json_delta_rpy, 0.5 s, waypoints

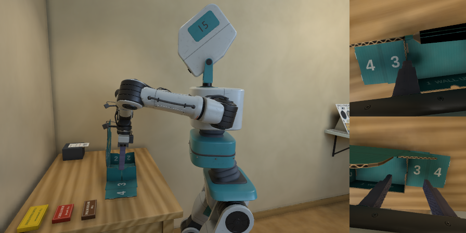R 511 -196 147, -1 5 -100, 18 -98 -5, 76. L 461 19 71, 8 1 -100, 24 -97 0, 0. Base. Camera 211 947 468, 0 -99 -16, -100 -1 2

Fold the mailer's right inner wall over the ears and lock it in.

{"right": {"position": {"x": 20.6, "y": -99.9, "z": -60.0}, "rotation": {"roll": 0.2, "pitch": 0.1, "yaw": 0.0}}, "left": {"position": {"x": -2.7, "y": 1.0, "z": -10.0}, "rotation": {"roll": 0.2, "pitch": 0.6, "yaw": -0.1}}, "base": {"forward": 0.1, "left": 0.0, "turn_left": 0.0}}
